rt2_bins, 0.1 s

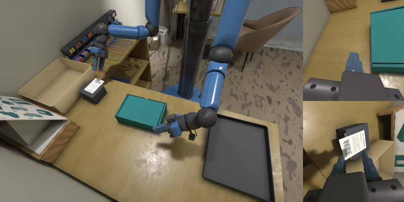R 517 -379 977, 64 5 -76, 76 6 65, 40. L 667 147 955, 42 -74 -52, -88 -21 -42, 0. Base. Camera 873 312 1543, -45 -37 -81, -55 83 -8

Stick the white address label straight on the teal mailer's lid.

0 128 127 126 128 128 128 146 128 128 128 128 128 128 255 128 128 128
